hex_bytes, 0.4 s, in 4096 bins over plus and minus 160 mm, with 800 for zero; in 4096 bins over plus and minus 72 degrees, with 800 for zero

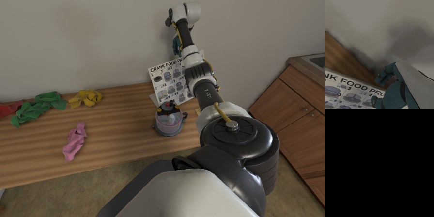R 93 392 711, 8 97 -23, -31 24 92, 30, tips 15 24 124, 23 70 125, 6 70 125, -10 40 66, -21 39 59. Base. Head -43 53. Camera 690, 0 80 60, 100 0 0

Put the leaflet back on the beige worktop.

7E184F90580C7BA6E5D3D80E83C7F48057D08008007C87F07F38007FE7FE7F37FF800800800800800
